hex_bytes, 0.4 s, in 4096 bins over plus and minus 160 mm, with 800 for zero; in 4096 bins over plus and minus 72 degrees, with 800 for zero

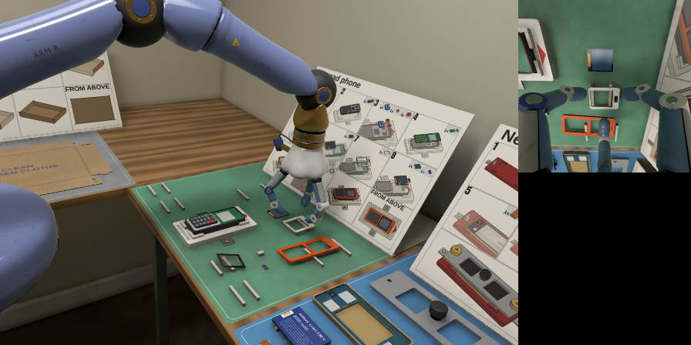R 112 438 730, -1 100 -1, 100 1 6, 56, tips 0 -36 139, 31 18 139, -31 18 139. Camera 1293, 3 44 90, 100 -7 0

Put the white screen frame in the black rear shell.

80280885880080080097C800800800800800800800800800
